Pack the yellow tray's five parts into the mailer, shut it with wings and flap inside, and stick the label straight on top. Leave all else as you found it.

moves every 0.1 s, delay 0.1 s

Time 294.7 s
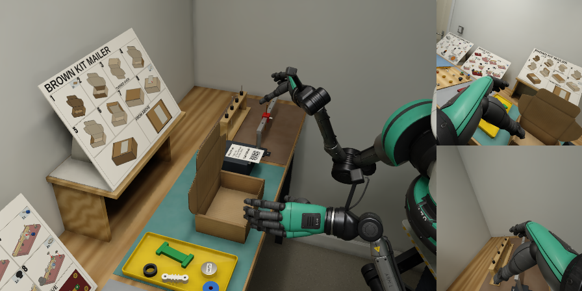C534 R541645545431552550540470586096t515488623i521606624m504606625r487607622l472604602e606699518 L531657428446536576584527547096t515512623i521394624m504394625r487393622l472396602e611705350

hold
R501496500e496503488 L501496500e506502510
R502489500e490503468 L501488500e515502526
R502480500500500501500e487497453 L502479501500500501500e522496537
R502474500e486488449 L502474501e522489539
R501472500e486482452 L501473500e519484536
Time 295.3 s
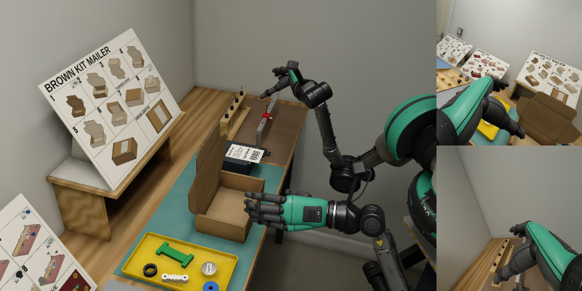C534 R541640545430552550540470587096t515488623i521606624m504606625r487607622l472604602e602699507 L531652428446536576584528547096t515512623i521394624m504394625r487393622l472396602e615705358

R500475500e489479457 L500476500e516482531
R499480500e495479463 L499480500e516481524
R498482500e498478462 L499483500e517481524
R499486499e501478459 L500486500500500499500e520481524
R499493499500500499500e502483461 L500494500e519487522
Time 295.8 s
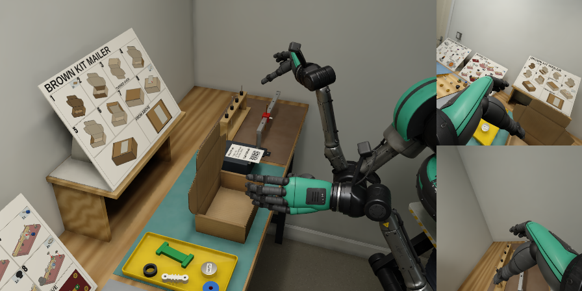C534 R541627546430551550540470587096t515488623i521606624m504606625r487607622l472604602e597689486 L531639428446536576584528547096t515512623i521394624m504394625r487393622l472396602e624696373

Re501492475 Le512495514
R499502500
hold
hold
hold
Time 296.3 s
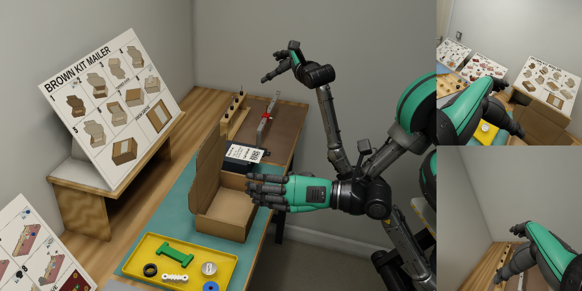C534 R541627545431552550540470587096t515488623i521606624m504606625r487607622l472604602e598684475 L531639428446536576584527547096t515512623i521394624m504394625r487393622l472396602e629693379

Li499500500m500505500r500501500
Li497500500m500529496r500518501l500505503
Li496500500m501553477r500547490l503533506
Li496500500m502551460r502561461l507560489
Li497500500m502529457r503542450l507555459
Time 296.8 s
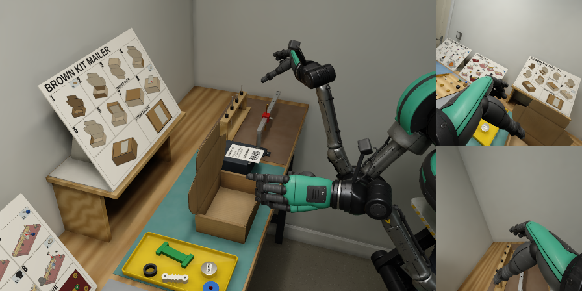C534 R541627545431552550540470587096t515488623i521606624m504606625r487607622l472604602e597684475 L531638428446536576584527547080t515512623i518395624m505439611r487431617l474420609e629693380

Lm501509473r502516460l502527455
Lm500501490r501502482l500503473
Lm500500497l500500493
Lr500500497l501500496
Ri499500500m500495500r500499500
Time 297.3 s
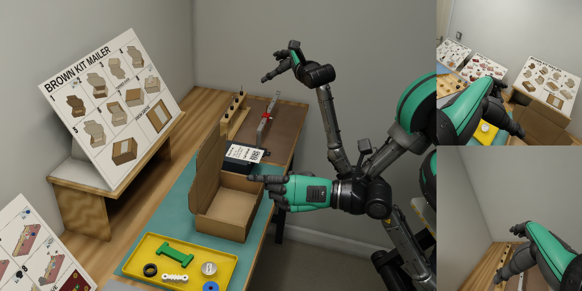C534 R541627545431552550540470587096t515488623i521606624m504606625r487607622l472604602e597684475 L531638428446536576584527547072t515512623i515396624m506456575r490460567l478462563e629693380

Ri497500500m500471496r500482501l500495503 Lr500500499l501500498
Ri496500500m501447477r501452490l503467506 Ll500500499
Ri495500500m502449460r502439461l507440489
Rm502471457r502459450l507445459
Rm501491473r501485460l502473455
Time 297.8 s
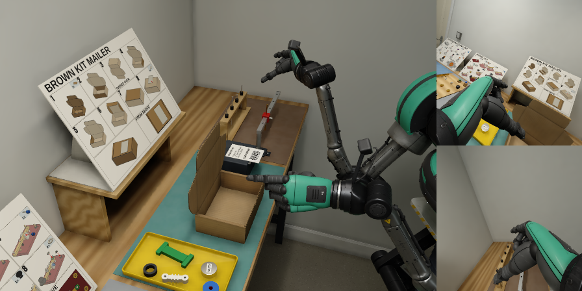C534 R541627545431552550540470587076t515488623i517605624m505553602r488555608l476566607e597684475 L531638428446536576584527547072t515512623i515396624m506456575r490460566l479461559e629693380

Rm500499490r501498482l500497473
Rm500500497l500500493
Rr500500498l501500498
Rl501500498 Lt500499500i500501500
Rr500500499 L500502499498501500500t500494501i500507501
Rl500500498 L499505497495502500500t500489501i500511501e494500484
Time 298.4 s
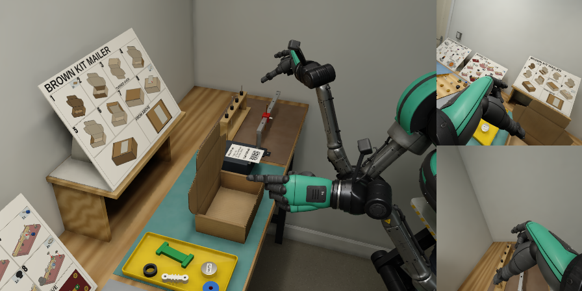C534 R541627545431552550540470587072t515488623i515605624m506544575r490540567l479539562e597684475 L531638428446536576584527547071t515512623i515396624m506456575r490460566l478461559e629693380

L498511495491503500500t500486501i500508500e489499469
L497517493486505500500t500494500i500505498e486497457
L497521491483506499500t500495500i500500499e485493452
L497521489482506499500t500497500i499500500e487491455
L497521488482506499500t500498500e491490463
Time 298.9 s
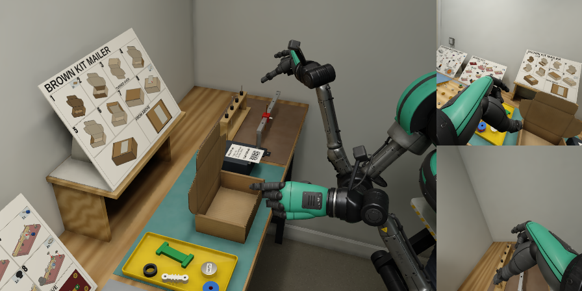C534 R541627545431552550540470587072t515488623i515605624m506544575r490540566l478539560e597684475 L530644426450547572586534537051t515498624i515410625m506456575r490460566l478461559e624692364

L498521487482507500500i500502500e496493473
L498519485482507500500e498493477
L498519483482507499500
L497518481482507499500
L498518479482507500500
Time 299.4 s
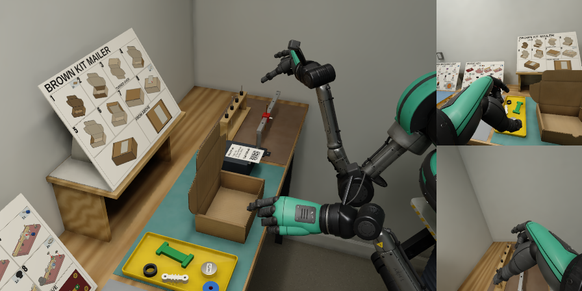C534 R541627545431552550540470587072t515488623i515605624m506544575r490540566l478539560e597684475 L529657418458571557589543513048t515496624i515411626m506456575r490460566l478461559e621688349

L498516477482507500500
L499514476482508499500
L499512475483508499500
L499511474483508500500
L499510473483508500500
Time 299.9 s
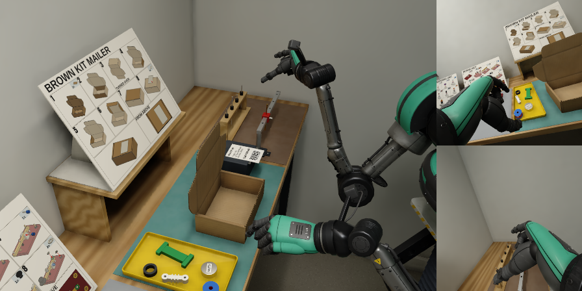C534 R541627545431552550540470587072t515488623i515605624m506544575r490540566l478539560e597684475 L528666406465586536590542487048t515496624i515411625m506456575r490460566l478461559e620680334

L500509471483509499500
L500507470483509499500
L501505469483509499500
L501503468483509499500
L502501466483510499500
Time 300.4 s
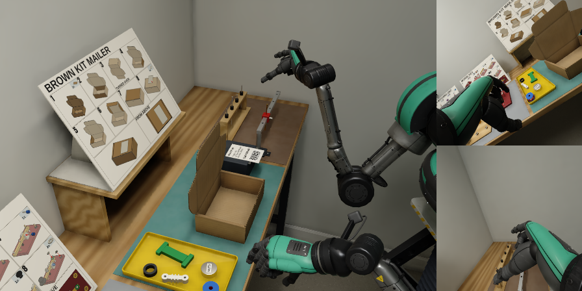C534 R541627545431552550540470587072t515488623i515605624m506544575r490540566l478539560e597684475 L528671390469594514586534461048t515496624i515411625m506456575r490460566l478461559e620671322

L503499466483510499500
L503497465484510499500
L504494464484510499500
L504492464484511499500
L505490465485511499500
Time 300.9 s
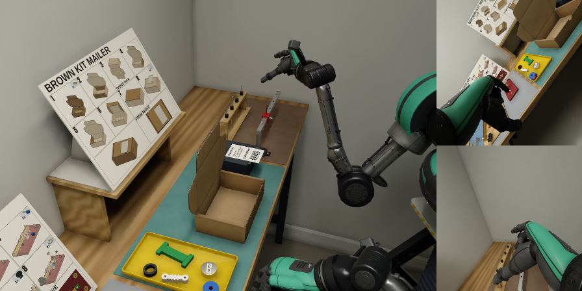C534 R541627545431552550540470587072t515488623i515605624m506544575r490540566l478539560e597684475 L529671371470595491577518439048t515496624i515411625m506456575r490460566l478461559e623659311

L506489465485511499500
L506490471488509499500
L504492479491507499500
L502496489495504499500
L501498496
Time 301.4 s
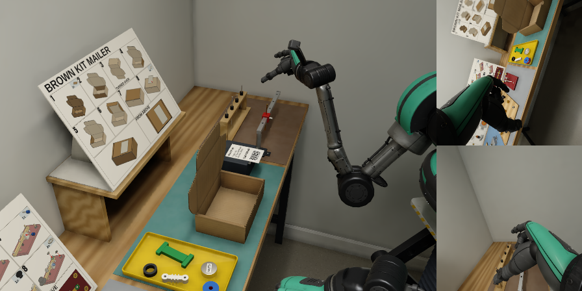C534 R541627545431552550540470587072t515488623i515605624m506544575r490540566l478539560e597684475 L531666355468591474565502424048t515496624i515411625m506456575r490460566l478461559e627650305

hold
hold
hold
B501500497
B504499487
B508498472
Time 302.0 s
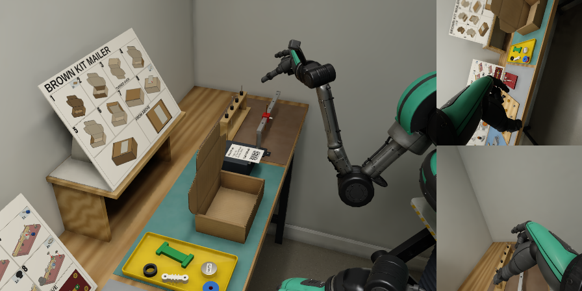C534 R541627546431552550540470587072t515488623i515605624m506544575r490540566l478539560e597684475 L531666354468591473564500423048t515496624i515411625m506456575r490460566l478461559e627649305

B513496457
B517495445
L498500501 B520494434
B522493427
B523492424
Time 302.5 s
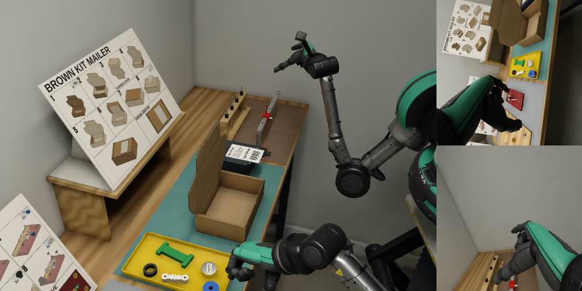C534 R557627566441552562555470578072t515488623i515605624m506544575r490540566l478539560e599684484 L512666379463591480549500413048t515496624i515411625m506456575r490460566l478461559e601649312

B522493426
B520494430
B518494439
B515495451
B511497465
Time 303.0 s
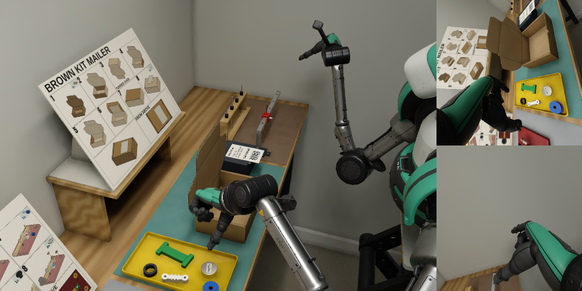C534 R583627587458552574572470562072t515488623i515605624m506544575r490540566l478539560e604684498 L494666417460591489526500404048t515496624i515411625m506456575r490460566l478461559e563649331

B506499480
hold
hold
hold
hold
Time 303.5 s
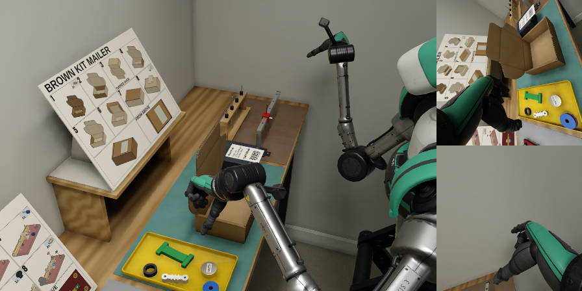C534 R589627590462552576575470558072t515488623i515605624m506544575r490540566l478539560e606684502 L492666425459591491521500402048t515496624i515411625m506456575r490460566l478461559e554649337

hold
hold
R496499499501498498500t500502501i500494502e505502504
R491498499502495497500t500507502i500487502e510504508
R484498499503490494500t500512501i500485501e516506514
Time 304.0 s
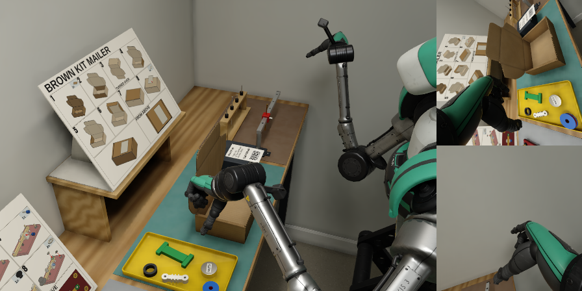C534 R588626590461552576574468559069t515489623i515602625m506544575r490540566l478539560e607685502 L492666425459591491521500402048t515496624i515411625m506456575r490460566l478461559e554649337

R478498499505487492500t500513501i500494500e521506519
R475498498506485490500i500497500e525505522
R473498497506484490500e526503523
R474499495505484490500t500495499i500496500e525501522
R473501494505484490500t500509501i501484500m500500498r500501498l500501498e520501517
